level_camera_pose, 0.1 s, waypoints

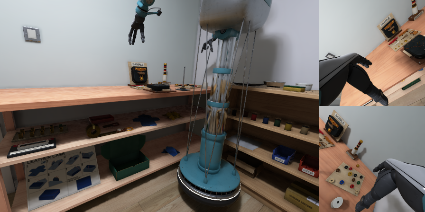R 470 -200 1555, 0 100 0, -66 0 75, 72, tips 15 -12 123, 16 106 124, 6 44 74. L -136 -152 912, 0 100 0, 66 0 -75, 96, tips 15 12 123, 21 -106 124, 4 -106 125. Base. Camera 996, 1 24 97, 100 -5 0
R618450639500600500434500575072t500500500i500500500m500500500 L466462478500600500566500425096t500500500i500500500m500500500 B500500500

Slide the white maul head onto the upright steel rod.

R617450638500600500434500575071 B512478507
